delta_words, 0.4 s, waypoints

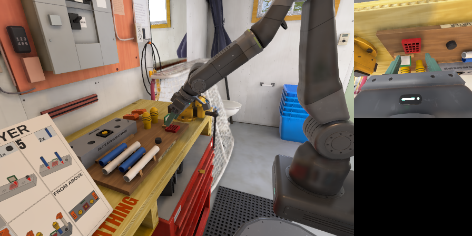R -31 311 709, -48 85 21, -40 0 -92, 66. Base. Camera 376, -1 39 92, 100 3 0

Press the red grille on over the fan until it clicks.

R left 1 down 30 tipaway 0 B500500500
